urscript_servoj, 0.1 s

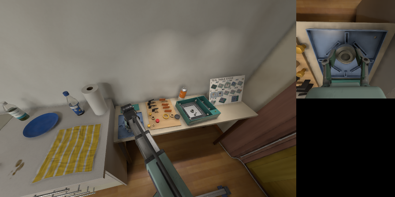R joints -78 89 94 94 0 -89 16, 190 633 47, 0 0 -100, -88 47 0, 55. Torso joints 596. Base. Camera 10 230 789, 48 53 -70, 74 -67 0
servoj([-1.3546, 1.5540, 0.094, 0.094, -0.0020, -1.5541, 0.2749])
rq_move(110)
set_torso([0.596])
set_base([0.000, 0.000, 0.0000])

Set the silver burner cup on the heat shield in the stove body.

rq_move(137)
set_base([0.000, 0.000, -0.0001])
